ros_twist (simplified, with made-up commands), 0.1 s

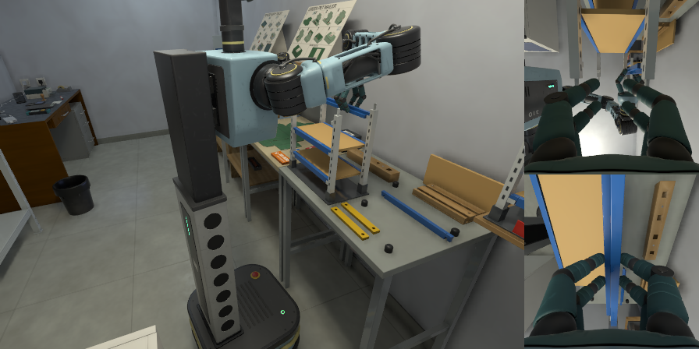R 473 -55 1082, 1 0 -100, 99 -16 1, 16, tips 19 -16 130, 19 17 131, -19 16 131, -19 -16 130. L 447 179 1127, -17 -92 -35, 98 -18 0, 30, tips 18 23 131, 19 -24 131, -19 -23 131, -19 23 131. Base. Camera -310 -765 1350, 44 77 -47, 86 -51 -3

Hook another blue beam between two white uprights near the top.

right_twist: {linear: {x: 0.000, y: 0.000, z: 0.000}, angular: {x: 0.00, y: 0.00, z: 0.00}}
right_gripper: {position: 0.022}
right_thumb: {thumb_x: 0.000, thumb_y: 0.000, thumb_z: 0.000}
right_index: {index_x: 0.000, index_y: 0.000, index_z: 0.000}
right_middle: {middle_x: 0.000, middle_y: 0.000, middle_z: 0.000}
right_ring: {ring_x: 0.000, ring_y: 0.000, ring_z: 0.000}
left_twist: {linear: {x: 0.000, y: 0.000, z: 0.000}, angular: {x: 0.00, y: 0.00, z: 0.00}}
left_gripper: {position: 0.030}
left_thumb: {thumb_x: 0.000, thumb_y: 0.000, thumb_z: 0.000}
left_index: {index_x: 0.000, index_y: 0.000, index_z: 0.000}
left_middle: {middle_x: 0.000, middle_y: 0.000, middle_z: 0.000}
left_ring: {ring_x: 0.000, ring_y: 0.000, ring_z: 0.000}
cmd_vel: {linear: {x: 0.000, y: 0.000}, angular: {z: 0.00}}
